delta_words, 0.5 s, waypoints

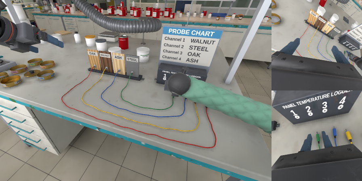R 218 420 581, 23 65 72, 95 0 -31, 34. L -338 161 498, 24 59 77, 97 -22 -13, 110. Camera 1375, 0 59 80, 100 0 0

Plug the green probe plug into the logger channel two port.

R down 38 away 6 tipaway 0 close 8 L right 0 tipaway 0
